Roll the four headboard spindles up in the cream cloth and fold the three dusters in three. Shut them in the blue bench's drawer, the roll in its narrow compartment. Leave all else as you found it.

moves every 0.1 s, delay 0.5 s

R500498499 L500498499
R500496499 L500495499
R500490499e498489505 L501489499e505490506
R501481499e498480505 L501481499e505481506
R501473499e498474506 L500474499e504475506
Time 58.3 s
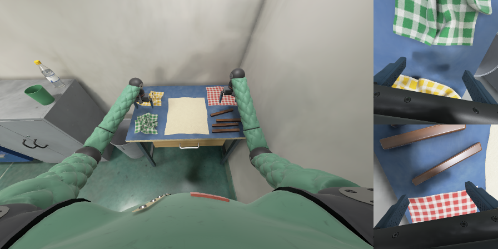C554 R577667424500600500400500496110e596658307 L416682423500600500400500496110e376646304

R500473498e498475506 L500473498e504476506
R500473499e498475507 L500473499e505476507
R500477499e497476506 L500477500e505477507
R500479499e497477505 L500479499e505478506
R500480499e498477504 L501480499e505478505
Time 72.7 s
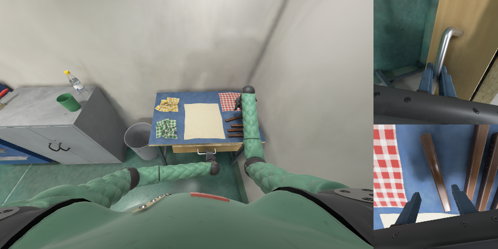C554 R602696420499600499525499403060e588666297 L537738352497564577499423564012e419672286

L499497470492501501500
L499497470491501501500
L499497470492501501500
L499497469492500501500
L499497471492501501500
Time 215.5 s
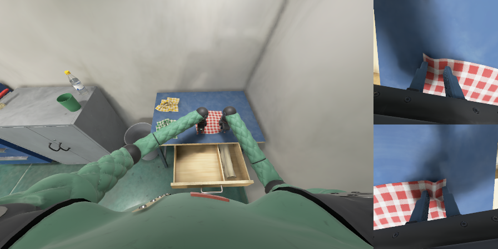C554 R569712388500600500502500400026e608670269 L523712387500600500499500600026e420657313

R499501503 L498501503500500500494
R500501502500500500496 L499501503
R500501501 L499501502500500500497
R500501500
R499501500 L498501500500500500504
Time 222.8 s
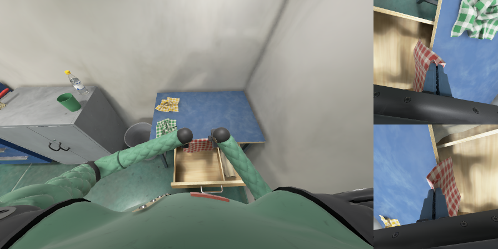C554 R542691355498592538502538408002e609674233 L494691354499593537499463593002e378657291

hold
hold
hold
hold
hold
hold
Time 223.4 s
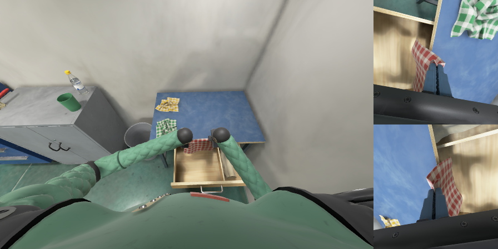C554 R542691355498592538502538408002e609674233 L494691354499593537499463593002e378657291

R500504502 L499505502
R500509505 L499510505
R500511505 L499512504
R501510502499500500500e495502501 L499510502
R501510497 L499509498
R500509493 L499509494499499500500
R500508491499501500500 L499508490
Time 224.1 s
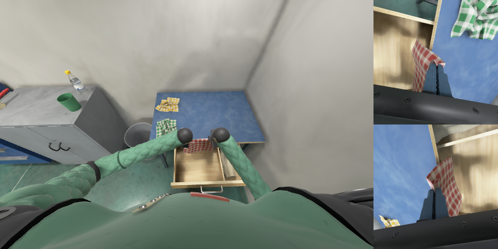C554 R542692356498592538502538408002e609674233 L494692355499593537499463593002e378657291

R501507489 L500507489499500500500
R501507489499500499500 L500507489498500501500
R501507488498500499500 L500507489498500501500
R501507488 L500507488498500500500
R501506488498500500500 L499506487
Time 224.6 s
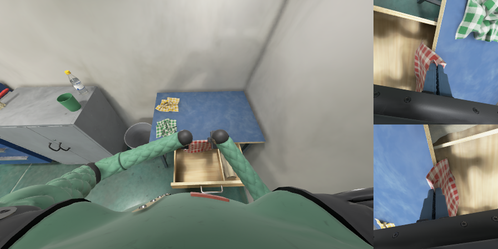C554 R542697356498593537502537407002e608674231 L494697355499593537499463593002e378658289

R501506487 L499506487499500500500
R501507486498500499500 L500507487498500500500
R501508486498500499500 L500508487
R501509487498500500500 L500509487498500500500
R501510487498500500500 L499510487498500500500
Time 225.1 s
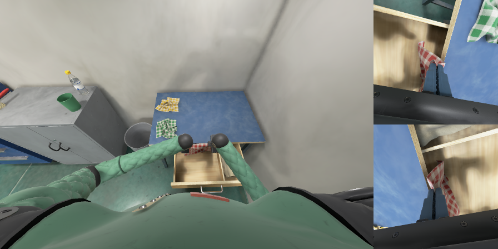C554 R542702350498594535501535406002e609673227 L495702349499594534499466594002e378659286

R501511487498500499500e498500492 L499511487498500500500
R501512487498500499500 L500512487498500500500
R501513486 L500512486
R501514485498500500500 L500513486498500501500
R501514486498500500500 L499514486498500501500
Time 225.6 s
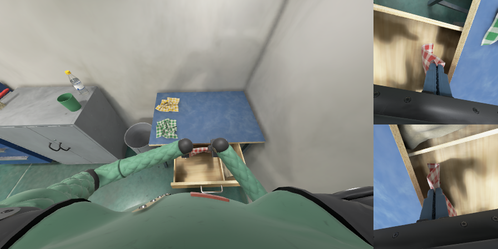C554 R542706343498595531501531405002e611672222 L495706343499595531499469595002e377661283

R501515486498500499500 L499516486498500500500
R500515486498500499500 L499515487498500500500
R500509491 L499509491
hold
hold
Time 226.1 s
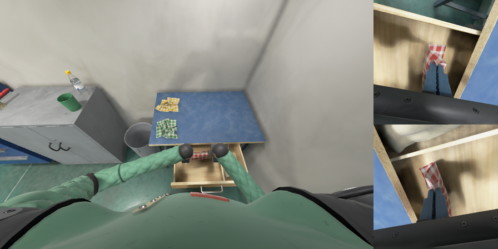C554 R543713336498596528501528404002e611671216 L495713336499596528499472596002e377663279

hold
hold
hold
R501503505501499500500 L500503503501498500500
R501507511502498499500 L500507507502497499500e503500504
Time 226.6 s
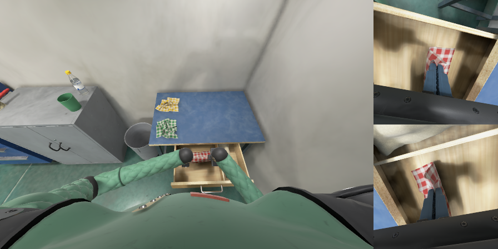C554 R543718332499596526502526404002e612670212 L495718332499597526499474597002e377664275

R501509514502498499500 L500509509502497499500e503500504
R500509514502498499500 L499508510502498500500
R500508513502498499500 L499508509503498500500
R500508512502498500500e496503508 L499508510
R500508512503499500500 L499509510502499500500
R499508512503499499500 L498508510503499500500
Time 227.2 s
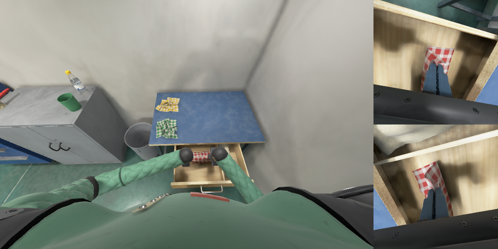C554 R543720335499596528503528404002e612670214 L495720333499596527497473596002e378664276

R499508512503499499500 L498509510503499500500
R499508511 L498509511503499500500
R500509511502500500500 L499508511
R500509512503499500500 L499509511502499500500
R500509512503499499500 L499509511503499500500
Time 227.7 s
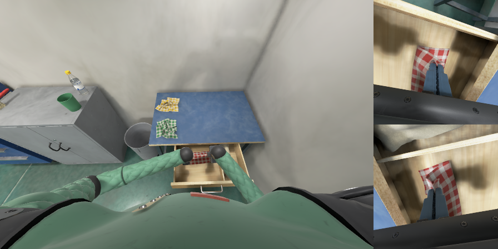C554 R543725342498595531506531405002e611672218 L496725338499595531494469595002e379664276

R500509511503500499500 L499509510503499500500
R500509510503500500500 L499509510503499500500
R500509510 L498509509
R500509511502499500500 L498510509502500500500
R500508510503499499500 L498509509503500500500
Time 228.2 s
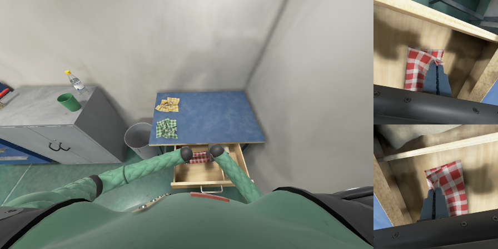C554 R542730348498594535508535407002e610673221 L495730344499594535493465593002e381665277

R500505506 L498505506
L499501502
hold
hold
hold
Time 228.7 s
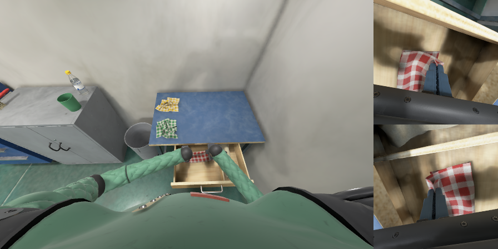C554 R542735354498592539508539408002e608674225 L495735350499592539492461592002e382665277

R500503497498500500500 L499503497498499500500
R500506495496501500500 L499506496496500500500
R501506494495501499500 L499506495495500500500
R500505494495500499500 L499505495495500500500
R500504494494500500500 L499505494494500500500
R500503493494500500500 L500504494493500500500
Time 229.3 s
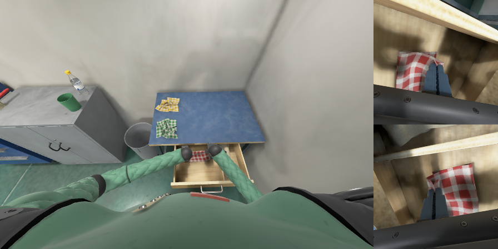C554 R542737356498591541509541409002e608674225 L495737351498591541492459591002e383666277

R501503493493500499500 L500502494493500500500
R501502493493500499500e494503507 L500501494494500500500
Re494503505 L499501495496500500500
hold
R500499499 L499499499
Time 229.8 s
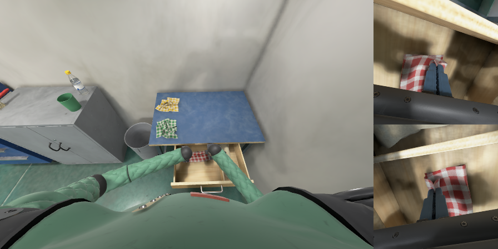C554 R542740353498594533508533406002e607674227 L495740349499595533492467594002e384666278

hold
R500500499499500500510 L500499499499500500510
R501500497498500500508 L500499498499500500508
R501499496498500499509 L500499496498500500518
R500498494498500499500 L500499494498500500500
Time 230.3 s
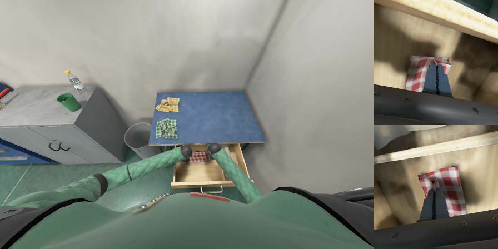C554 R542741350499597525508525404002e606675228 L495741346499597524492476597002e384666278

R499498494498500500512 L500498493498500500520
R499498493498500500500 L500498493498500500500
R500498494498500500510 L500498494497500499510
R500498494497500500500 L500498494497500499500
R500498494 L500498494498500500503
R500496494499500500500 L500497493
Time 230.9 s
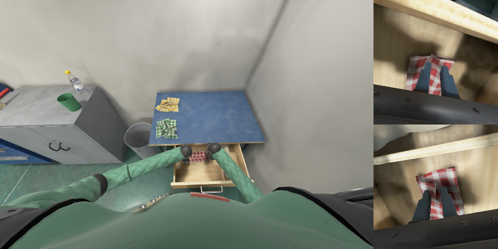C554 R543741349499598522509522403020e606675228 L495741345499598522492478597020e384666278

R500494493499500500505 L500495493
R499492494 L500492494
R499490494 L500489495
R500485495 L499485496
R500480496 L499481496500500500503
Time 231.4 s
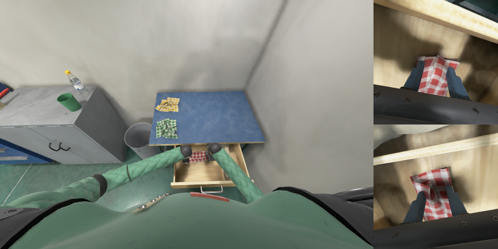C554 R543741346499598518508518402040e607675228 L495741342499598518492482598043e384666277

R500474498 L500474497
R500472498 L500471498
R500480499e499500502 L499479499
R500492499e496502501
R499498499e497502502
